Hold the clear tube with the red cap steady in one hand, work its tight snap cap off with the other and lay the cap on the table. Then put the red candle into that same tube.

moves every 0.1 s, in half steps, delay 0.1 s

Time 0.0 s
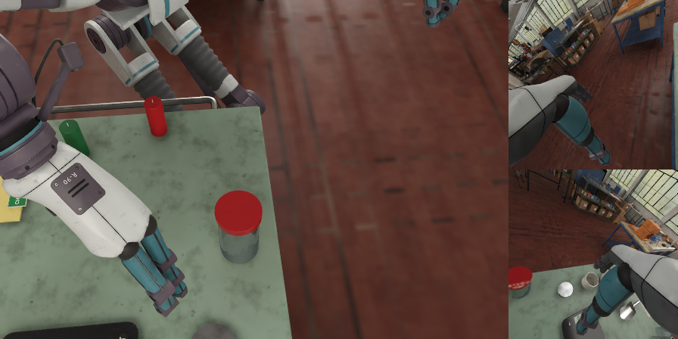C557 R462637306500600500577500437119t521486652i530630654m506630655e350605386 L550617401500600499423501563119t521514652i530370654m506370654e600589507

hold
R502508502502500496500t500503501i500497501m500496500 L491506491500504500500t500497501i500503501m500504500
R503518508509502491500t500504501i500495501m500495500 L478518479500508500500t500496501i500505501m500505500
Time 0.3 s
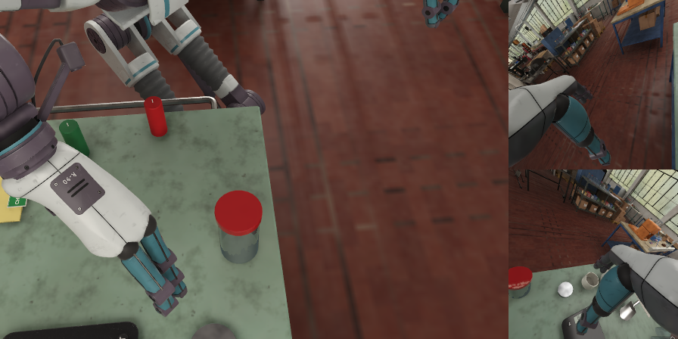C557 R462637306500600500577500437119t521486652i530630654m506630655e350605386 L550617401500600499423501563119t521514652i530370654m506370654e600589507

R504532515516504486500t500505501m500495500 L459530461500514500500t500496501m500505500
R508546519521506478500t500504501i500495500m500495500 L443542444500522500500t500496501i500505500m500505500
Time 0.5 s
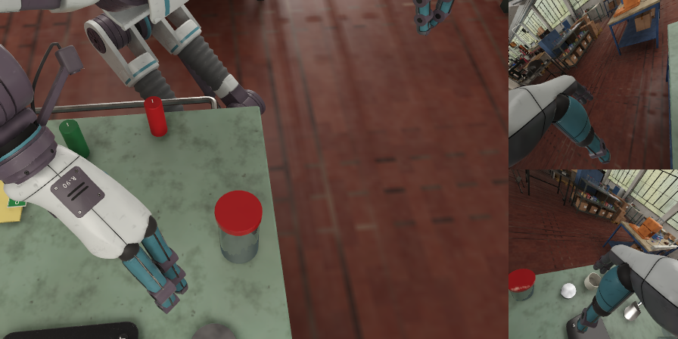C557 R463639308505600505577500436116t521490653i530625655m506626654e349606386 L547620398500600499425500567116t522510653i530375655m506374654e600590505

R509554521523506475500t500505500i500496500m500495500 L436548435500526500500t500495501i500502500m500501500e484518437
R509554523525506475500t500506501m500499500 L432550433500526500500t500483503i500509502m500505501e480518435
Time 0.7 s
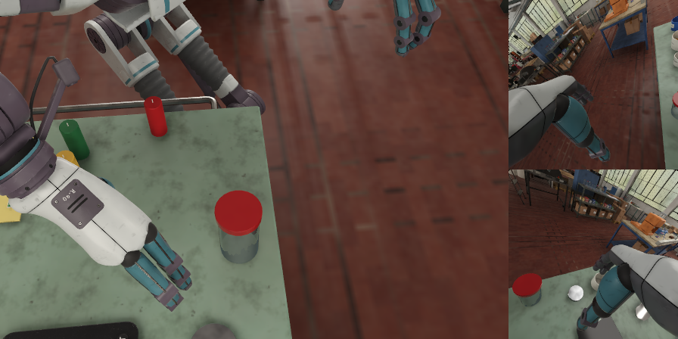C557 R465645311513598513575498434110t521492653i530622655m506623654e347610386 L540625392500600500432500573111t522508653i530378655m506377654e598592499

R509554525528506473500t500518502i500491502m500495500 L432548435500526500500t500498500i500501500m500502500e480524433
R509554525526506473500t500500499i500499500m500499500 L430550435498526502500t500493501i500506501m500504500e480530433
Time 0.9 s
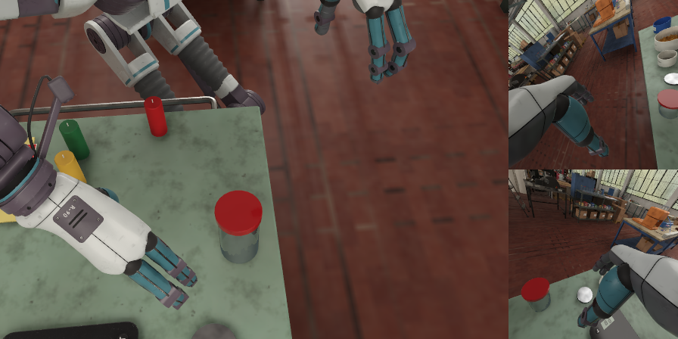C557 R466649313521596519574498433105t522496654i530621655m506622654e344614387 L535629386501600500437500578104t522503654i530379655m506377655e596594491

R509556523526508473500t500506500i500495500m500496500 L430552433498528502500t500484501i500512501m500507500e478532433
R509556523528508473500t500492499i500504499m500501500 L432552433498528502500t500503500i500498500m500501500e476530436
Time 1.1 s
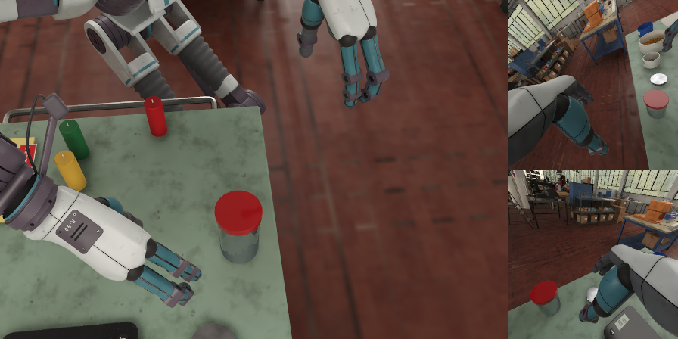C557 R468656317533589530572497430096t521502654i530617656m506620654e342617389 L525635377500600500448500585097t522499655i530383656m506380655e593597484

R509556525528506473500 L432550433498528502500t500510498i500493499m500497500
R509556525526506473500t500494499 L430550435498526502500i500490498
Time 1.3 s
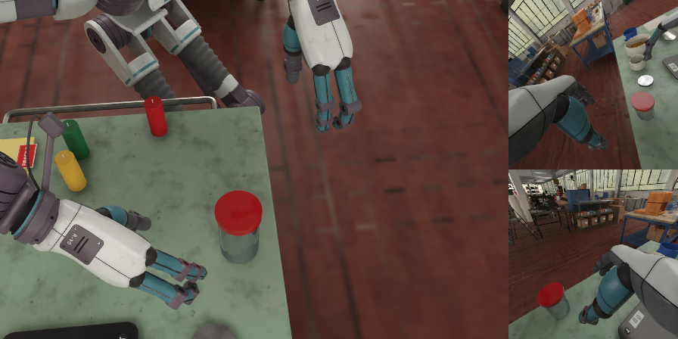C557 R469660319540584536570497428096t521502654i530616655m506619654e340620390 L519640372500600500455500589085t522492656i530388657m506383655e590600476

R511556526525506475500 L430550435498526502500
R511558528525506475500 L430552433498528502500e464538437
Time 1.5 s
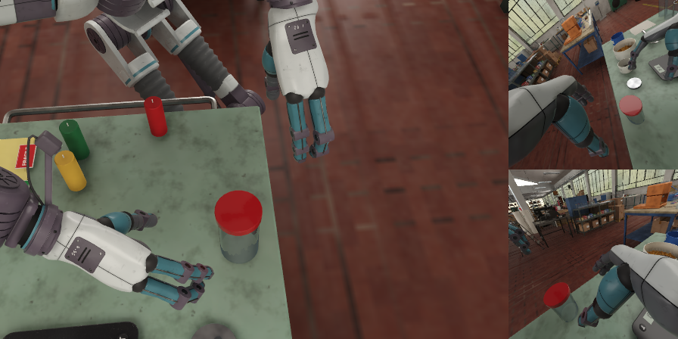C557 R471667323551573544567498426103t521496653i530620655m506620654e338624391 L510647363500600500466500594104t521504654i530379655m506379655e587604469

R511558528525508475500 L434550433498526500500e458510450
R511556528525508475500 L437548438498524500500e453498456
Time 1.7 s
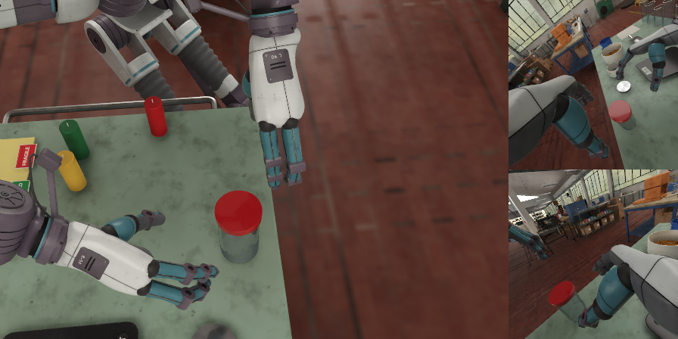C557 R472673326559564550565498424104t521496653i530620655m506620654e337628392 L502652355500600501476499597106t522505654i530379655m506379655e583608461

R507546521519504478500 L448536451498520502500e464508463
R506532515514502486500 L464526465498514502500e479518473
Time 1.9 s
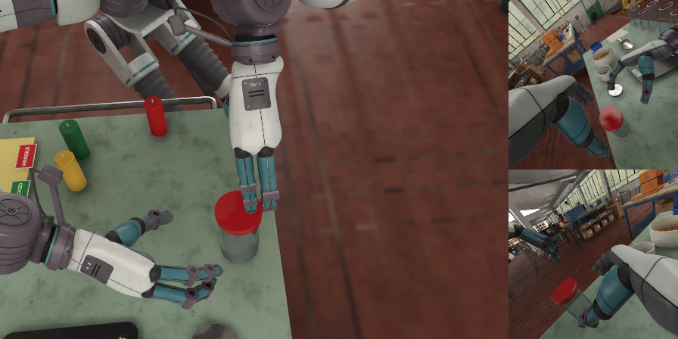C557 R474679329566553553563500422104t521496653i530620655m506620654e335632393 L495657349501600501485499599106t522505653i530378655m506379655e577608456

R507518509509502493500e496526501 L482514480498508502500e490514485
R503508506e496522503 L495506493e497506494
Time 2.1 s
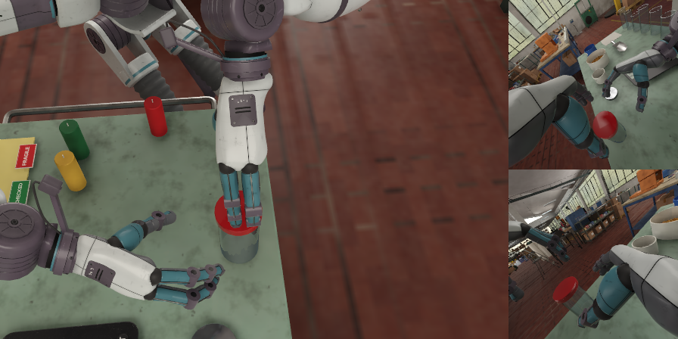C557 R474681330568548555563500422104t521496653i530620655m506620654e335636393 L492660345501600501489499599106t522505653i530378655m506379655e574610453

L498500500
hold
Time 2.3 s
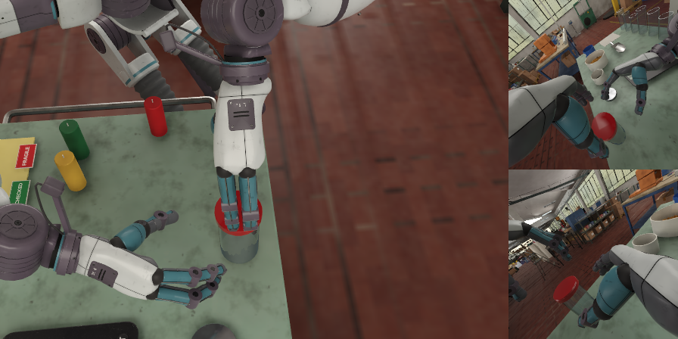C557 R475682331569547555562500422104t521496653i530620655m506620654e334639393 L492660345500600500490500600106t522505653i530378655m506379655e574610452

hold
L502500498
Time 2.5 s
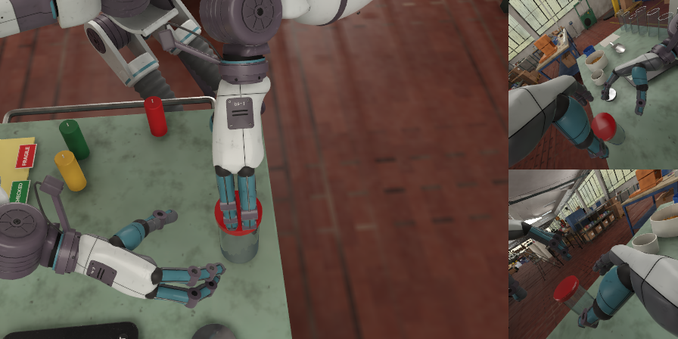C557 R474682331569547555562500422104t521496653i530620655m506620654e334639393 L491660345500600500490500600106t522505653i530378655m506379655e574610452

hold
hold
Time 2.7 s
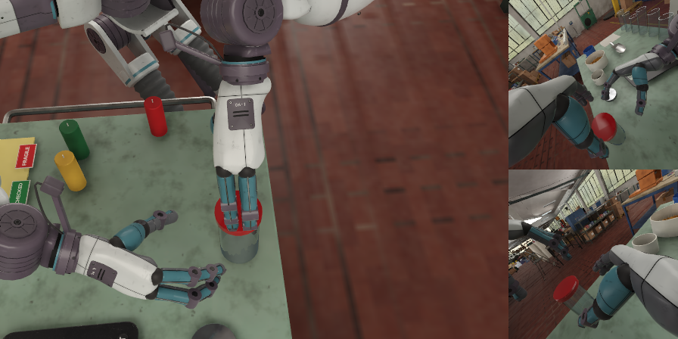C557 R474682331569547555562500422104t521496653i530620655m506620654e334639393 L492660345500600500490500599106t522505653i530378655m506379655e574610452

R511510507t500503500i500499500m500498500e501516496 L500512500t500499500i500502500m500502500
R522522517t500506500i500496500m500495500e501528494 L500526498t500498500m500499500
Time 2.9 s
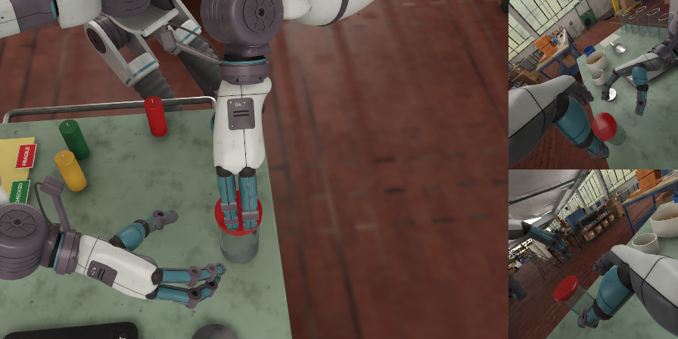C557 R475682331569547555562500422104t521496653i530620655m506620654e334639393 L492660345500600500490500599106t522505653i530379655m506379655e574610452

R533536524m500495500e503534490 L502538496t500491501i500506501m500503500
R541542529t500505500i500497500m500495500e506536487 L503542494t499500500i500501500m500501500
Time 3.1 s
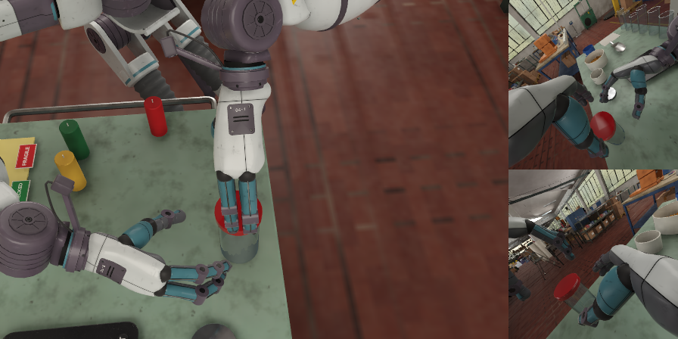C557 R477684333569547555562500422099t522499653i530618655m506618654e334642392 L492663345500600500490500599104t522504654i530380655m506380655e574612452

R542540532i500497500m500496500e508532485 L501542496t500501500m500500499
R539534529t500502500i500497500m500497500 L500538498t500489501i500508501m500504500
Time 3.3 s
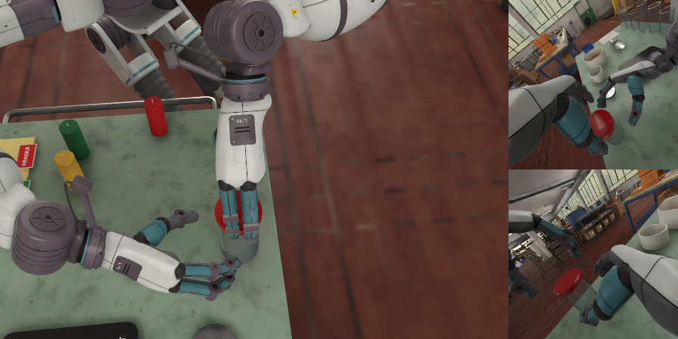C557 R482690337569547555562500422092t522502653i530615655m506614654e335646391 L492668344500600500490500599099t521501654i530382655m506381655e575614451

R533532528i500497500 L500534500t500501500i500500499m500501500
R531528526t500506500m500498500 L502528498t500501500i500501500m500502500
